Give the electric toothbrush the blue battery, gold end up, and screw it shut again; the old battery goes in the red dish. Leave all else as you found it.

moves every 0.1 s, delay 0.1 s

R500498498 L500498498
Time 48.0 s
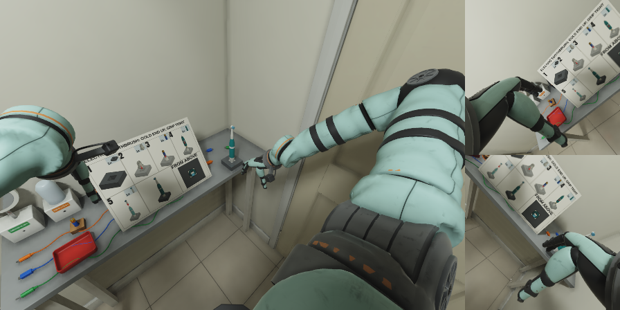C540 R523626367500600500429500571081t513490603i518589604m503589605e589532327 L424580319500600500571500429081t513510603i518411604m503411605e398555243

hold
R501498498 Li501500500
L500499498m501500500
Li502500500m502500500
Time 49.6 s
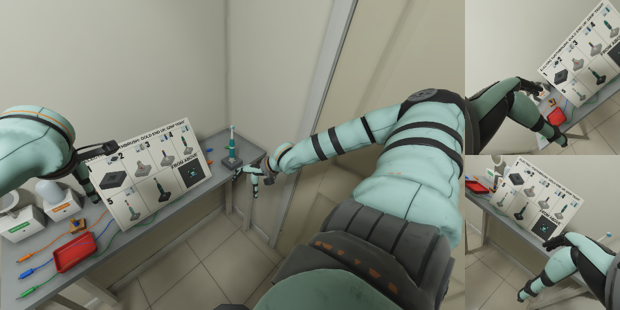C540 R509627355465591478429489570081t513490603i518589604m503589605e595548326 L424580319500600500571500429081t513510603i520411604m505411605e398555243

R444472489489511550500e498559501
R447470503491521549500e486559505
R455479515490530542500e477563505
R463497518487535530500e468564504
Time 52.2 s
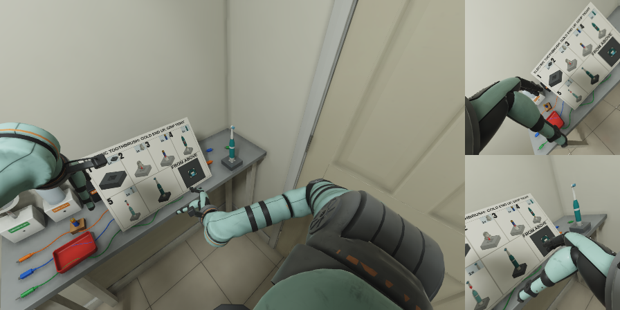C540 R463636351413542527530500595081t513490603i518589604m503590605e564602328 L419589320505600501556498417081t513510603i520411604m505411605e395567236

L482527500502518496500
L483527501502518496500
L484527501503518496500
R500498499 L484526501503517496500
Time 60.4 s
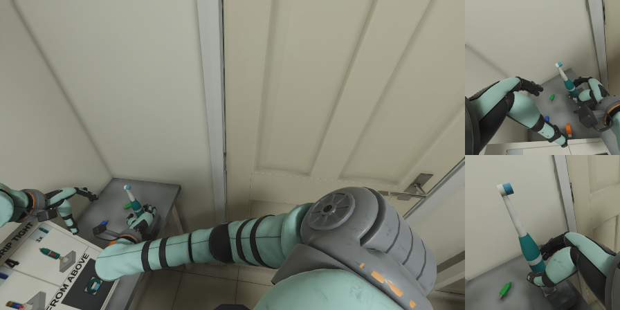C540 R424642344442544569577500564028t513519604i518560605m504559605e502612303 L406610321517598502512500401081t513510603i520411604m505411605e395583226

Rt501509498i500495499m500498499
R501498499501499500500t502519494i499489496m500496497
Rt502525491i499483495m500491497
R502498500500499500500
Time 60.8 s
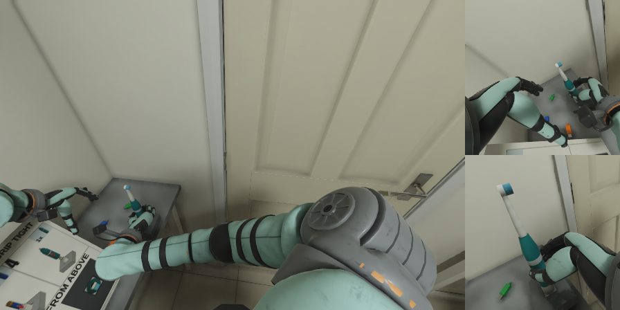C540 R423642344442544568576500565021t513523604i517557605m503557604e502612303 L406610321517598502512500401081t513510603i520411604m505411605e395583226

R502499500500498500500t503523492i500482495m500492498
R502499500500495500500i500483494
R502500500500492501500
R502500501500485501500t502524491e522504515
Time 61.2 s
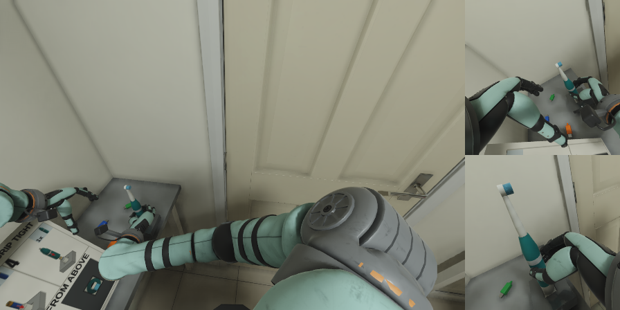C540 R424642344438544565572500569020t513523604i518556605m503556605e506614305 L406610321517598502512500401081t513510603i520411604m505411605e395583226

R503499502500478500500
R503499504500471500500
R503500505500464500500
R503499505500461500500e547487539
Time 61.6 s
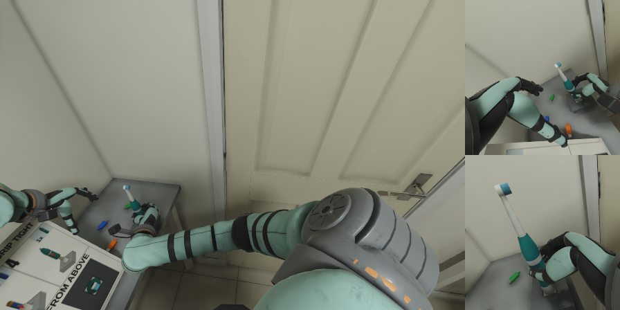C540 R423643345419544539543500590020t514523604i518556605m503556604e523615316 L406610321517599502512500401081t513510603i520411604m505411605e395583226

R502499505500461500500e541478539
R501499505499460500500
R501498504499460500500
R499497504500460501500e509468528
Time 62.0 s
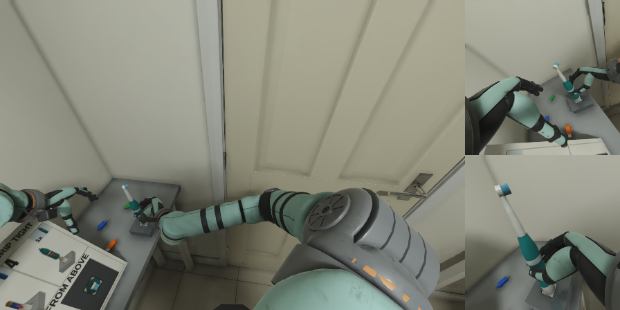C540 R423642345411544488486500599020t514523604i518556605m503556604e537604331 L406610321517599502512500401081t513510603i520411604m505411605e395583226

R498497505500461501500e497474521
R498497505500461500500e487492506
R498498504500461499500e475508492
R499498503500467499500e465509487
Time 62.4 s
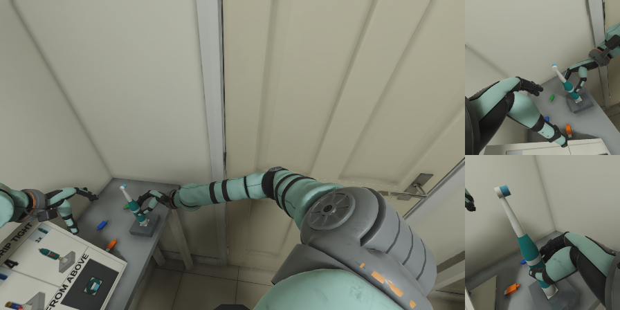C540 R423642346432543441434499575020t513523604i518556605m503555604e532599334 L406610321517599502512500401081t513510603i520411604m505411605e395583225

R500499501500475499500e461503488
R499499499500486499500
R500499498
Rt501525490i499484495
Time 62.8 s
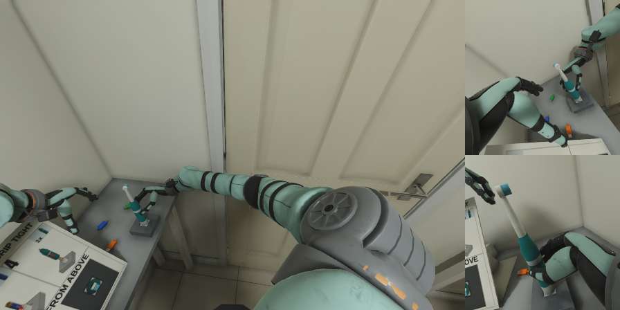C540 R423642346454544423414500552020t513523604i518556605m503556604e522600331 L406610321517599502512500401081t513510603i520411604m505411605e395583225

hold
hold
hold
Rt500512497i500491498m500496499
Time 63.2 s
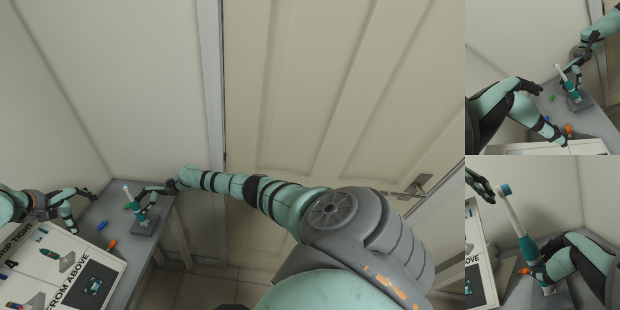C540 R423642346454544423414500552020t513524604i518557605m503556605e522600332 L406610321517599502512500401081t513510603i520411604m505411605e395583225

Rt500499500i500499500m500499500
Rt500499500i500501500m500501500e498505496
R501499498500503500500t500499500i500502500m500502500
R502499498500511501500t500499500i500502500m500503500
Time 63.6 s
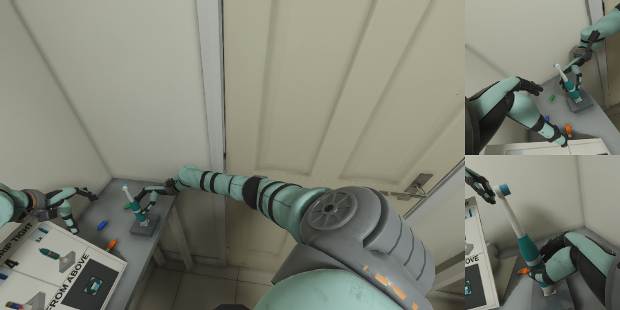C540 R423642346452544424415500553024t513521604i518558605m503557605e523601331 L406610321517598502512500401081t513510603i520411604m505411605e395583225

R502498497500520501500t500498500i500503500m500503500
R503498496499527501500t500495500i500505500m500505500
R502497494499530502500i500504500m500503500
R502495493499533504500i500501500e504462528
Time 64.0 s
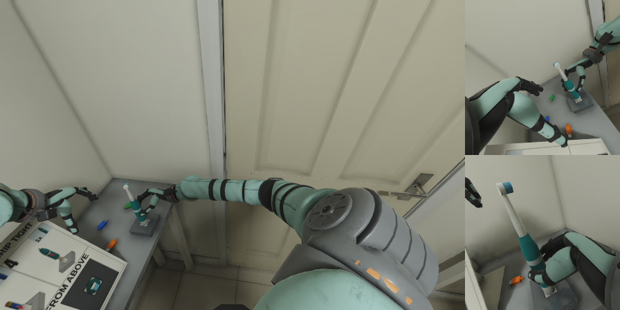C540 R423642345428543446440500580032t513517604i518563605m503562605e536600334 L406610321517599502512500401081t513510603i520411604m505411605e395583225

R503497495499536503500e490470519
R504502497499539500500e485498500
R502502495500540499500e480518486
R500500493500541498500e471525477
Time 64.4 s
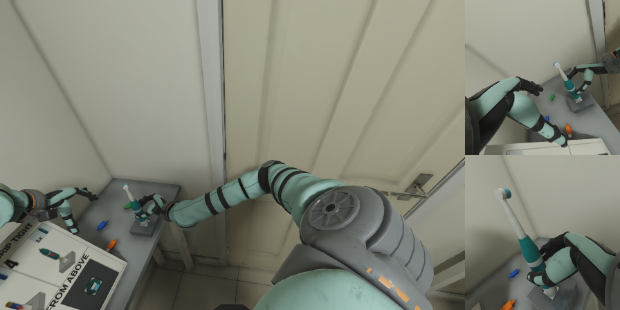C540 R424642345409540493492500600034t513516604i518562605m503562605e531596337 L406610321517598502512500401081t513510603i520411604m505411605e395583225

R499499493500542498500e460524471
R498499492500541498500e451520466
R496499493499541498500e445512463
R496500494498539498500e444503463
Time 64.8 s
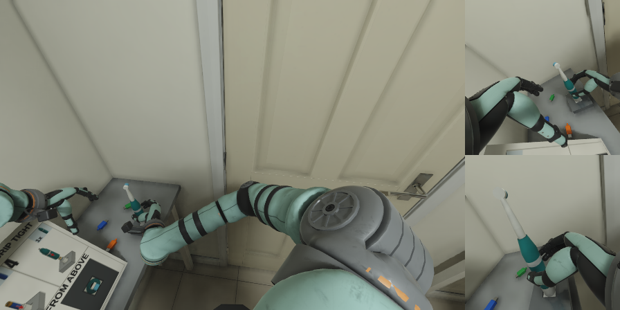C540 R424642345421542546550500586034t513516604i518562605m503562605e512604324 L406610321517599502512500401081t513510603i520411604m505411605e395583226

R497500494498532498500e449494468
R498499495499523499500e462491476
hold
R501498499499504499500
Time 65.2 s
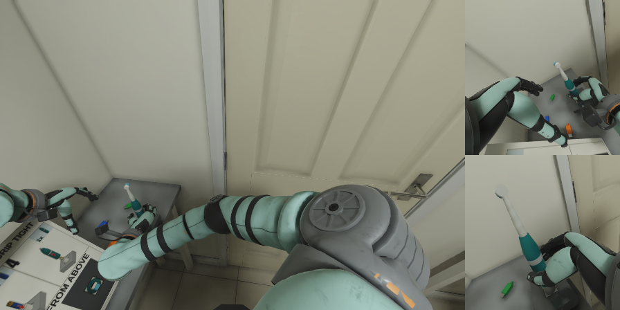C540 R424642344441543568576500565034t513516604i518562605m503562605e498602315 L406610321517598502512500401081t513510603i520411604m505411605e396583226

R502498500
hold
hold
Rt500502500i500497500m500498500
R500499498500499500500t500508500i500495500m500493500
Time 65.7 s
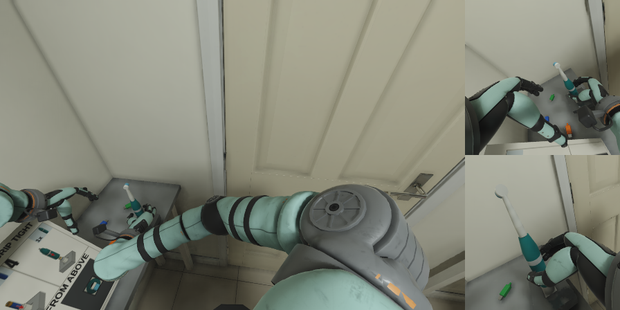C540 R423642344442544569577500564034t513516604i518562605m503562605e497601314 L406610321517599502512500401081t513510603i520411604m505411605e395583226

Rt500510500i500495500m500490500
Rt500504500i500494500m500496500
R502498500500499500500t500498500i500494500m501501500
R502498500500497500500t500506499i500496499m501498499
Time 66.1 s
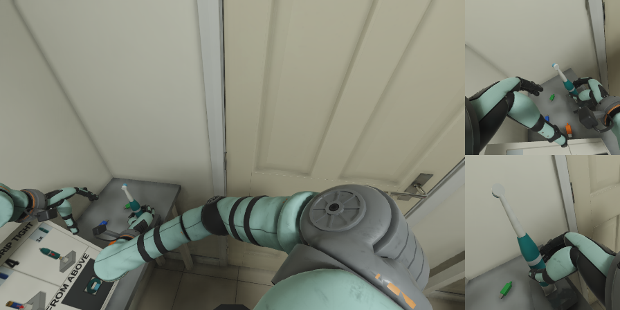C540 R423642344442544568576500565024t513521605i518557606m503557606e498602315 L406610321517598502512500401081t513510603i520411604m505411605e395583226

R502498501500489500500t501518495i499491497m501494498
R502498502500480500500t503528490i499486494m500491497
R504498504501470500500t503527490i499484494m500491497e542502529
R504498505501463501500i499483494m500490497e551496534
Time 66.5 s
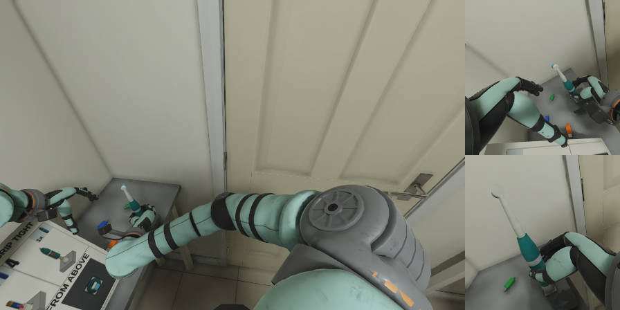C540 R423642344428544554560500580021t513523604i517556605m504556605e510603323 L406610321517598502512500401081t513510603i520411604m505411605e395583226

R504498505500460501500t503526490e551490534
R503498505500459500500i500483494e547483531
R502498504500459500500e539478527
R501498504499459501500
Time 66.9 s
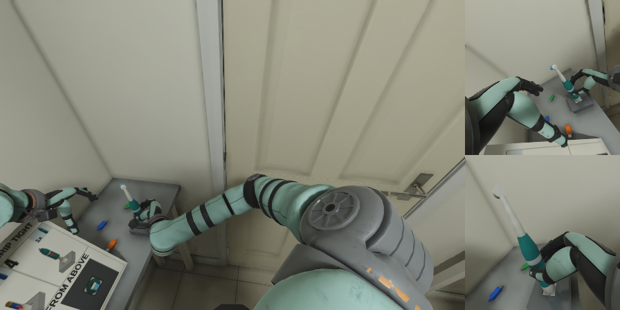C540 R423642345410544505505499600020t513523604i517556605m503556605e528597336 L406610321517599502512500401081t513510603i520411604m505411605e395583225

R499498504499459501500
R498496504500459500500
R498497504500461499500
R500501506500464498500
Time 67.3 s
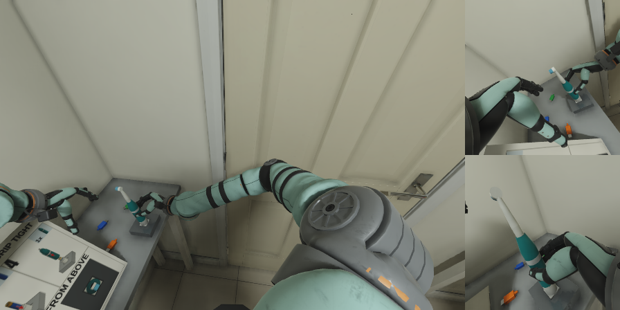C540 R422642345423544453447499585020t513523604i518556605m503555605e535597336 L406610321517599502512500401081t513510603i520411604m505411605e395583225

R502502505500468499500
R500500501500473500500t502526490i499481494m500491497
R498499499500483501500
R499499498500493500500t502516494i499485495
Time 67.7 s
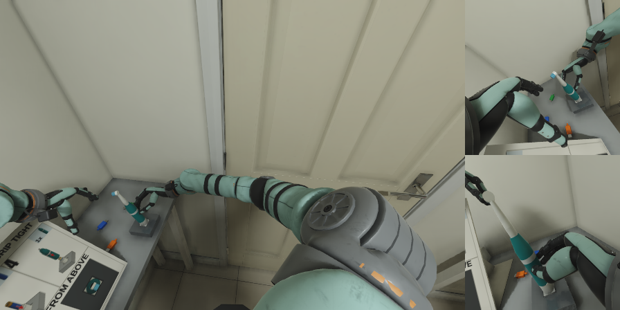C540 R423642346451544425416500554009t513531602i518552605m503551604e523601331 L406610321517599502512500401081t513510603i520411604m505411605e395583225

R499498497500498500500t501504499i499495498m500499500
Rt500486506i500507503m500506503
Rt500487505
Rt500488504i500505502
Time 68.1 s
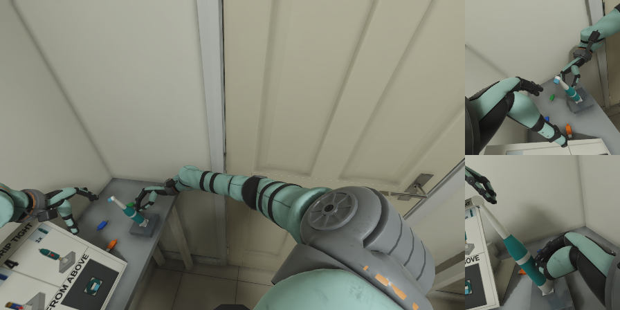C540 R423642346454544423414500551001t513535602i517549604m503549604e522601331 L406610321517599502512500401081t513510603i520411604m505411605e395583225

Rt500493501
Rt500495501
hold
R501498498i500501500
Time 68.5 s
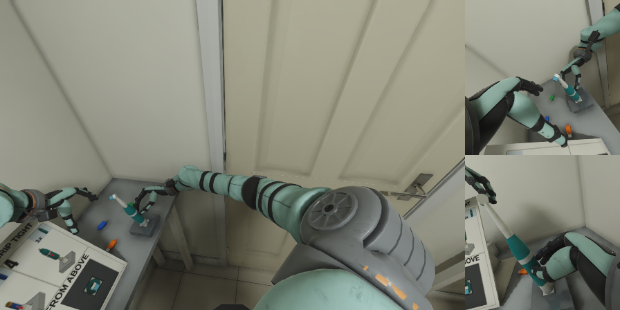C540 R423642346454544423414500551014t512525604i517552605m503552605e522601331 L406610321517599502512500401081t513510603i520411604m505411605e395583225

R501498498i501503500m500502500
Rt501494500i501509500m500508500
Rt500492500i501513499m500510500
R500498497i500513499e497503497
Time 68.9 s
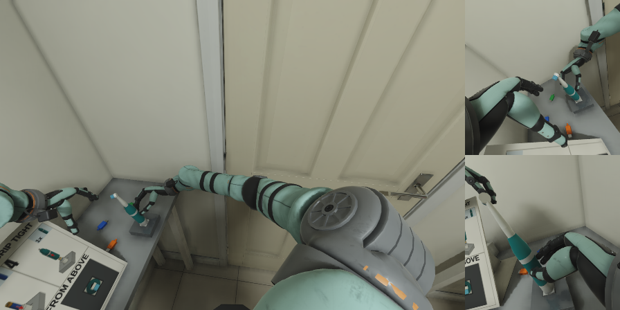C540 R423642346454544423414500551022t513522605i518557606m503556605e522601331 L406610321517599502512500401081t513510603i520411604m505411605e395583225

Ri500506500e497504496
R500499498i499500501
R500499498i500497501
hold
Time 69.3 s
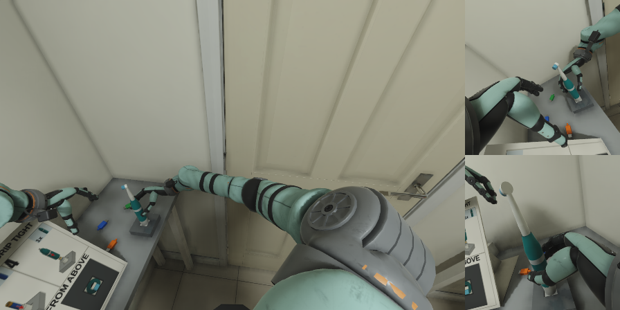C540 R423642345454544423414500551035t512516605i518565606m503562605e522602330 L406610321517599502512500401081t513510603i520411604m505411605e395583225

Ri500498500
hold
hold
hold
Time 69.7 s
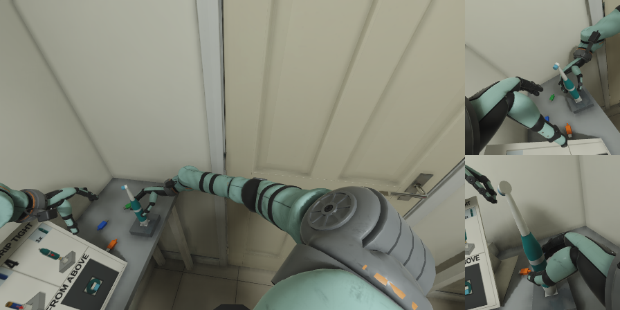C540 R423642345454544423414500551034t512516605i518563606m503562605e522602330 L406610321517599502512500401081t513510603i520411604m505411605e395583225

R501498498
hold
hold
hold
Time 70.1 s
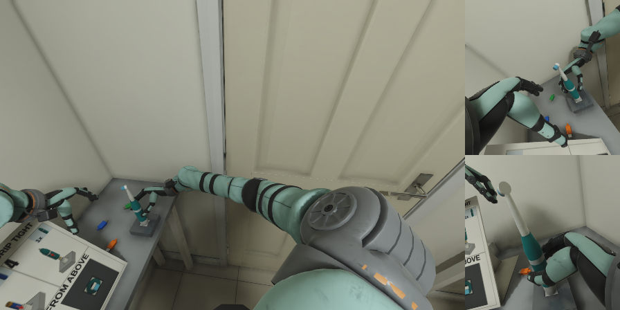C540 R423642345454544423414500551034t512516605i518563606m503562605e522602330 L406610321517599502512500401081t513510603i520411604m505411605e395583225

hold
R500498498500501500500
R501498498500503500500
R502498498499511500500
R503499498498520501500
R504499497498525502500
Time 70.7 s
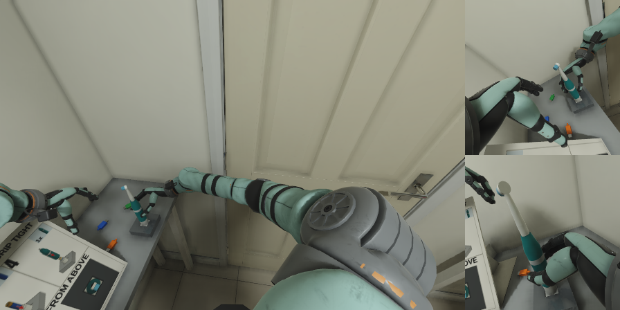C540 R423642345445543429421501561034t512516605i518563606m503562605e530605329 L406610321517598502512500401081t513510603i520411604m505411605e395583225

R503498496499527502500
R500495494499528504500e509470526
R501496494499531505500e494464526
R504500497499535502500e487483510
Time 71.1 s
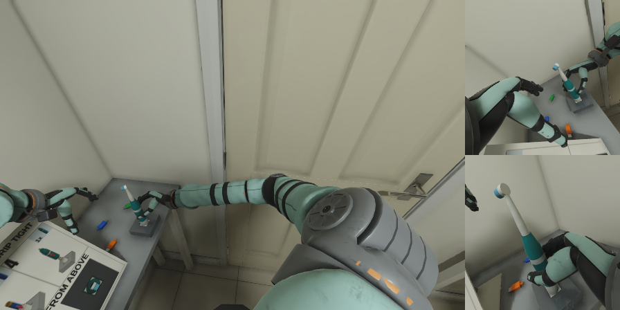C540 R422641344419538456452499588034t512516605i518563606m503562605e535595338 L406610321517599502512500401081t513510603i520411604m505411605e394583226

R503501496499538500500e482506494
R501501494500540499500e475520482
R500500493500541498500e466525474
R498499493500541498500e457522468
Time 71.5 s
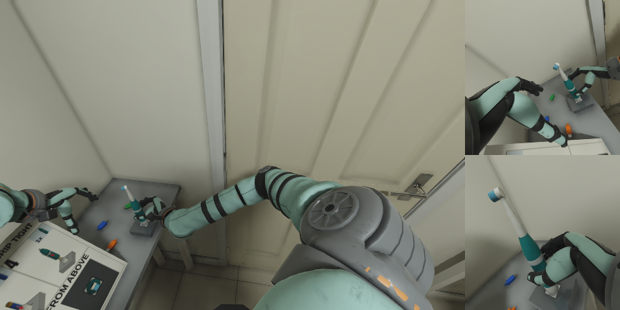C540 R423642345408538506507500600034t512516605i518563606m503562605e526601332 L406610321517599502512500401081t513510603i520411604m505411605e395583225

R497500493499542497500e448517464
R496499493498542497500e442508461
R497499494498536497500e446498465
R497498495498529497500e453490470
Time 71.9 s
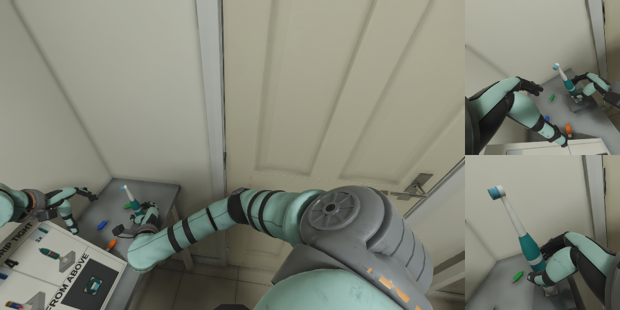C540 R423642344428541556562500579034t512516605i518563606m503562605e504604318 L406610321517599502512500401081t513510603i520411604m505411605e395583226

R499498496498518498500e469491480
hold
hold
hold
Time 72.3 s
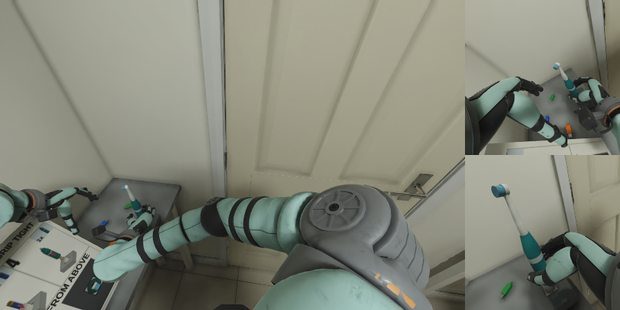C540 R423642344442544569577500564034t512516605i518563606m503562605e497602314 L406610321517598502512500401081t513510603i520411604m505411605e395583226

hold
hold
R500499500500501500500
hold
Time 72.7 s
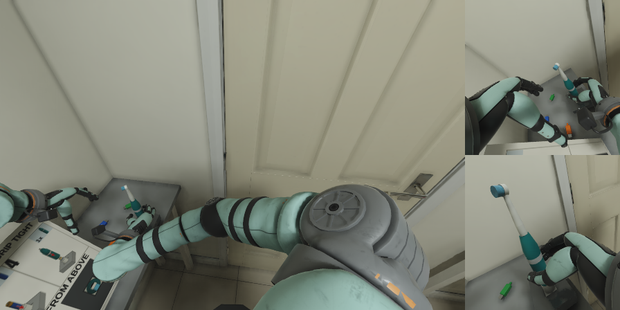C540 R423642344443544569577500564034t512516605i518563606m503562605e496602313 L406610321517599502512500401081t513510603i520411604m505411605e395583226

R502498500500500500500
hold
hold
R501499499
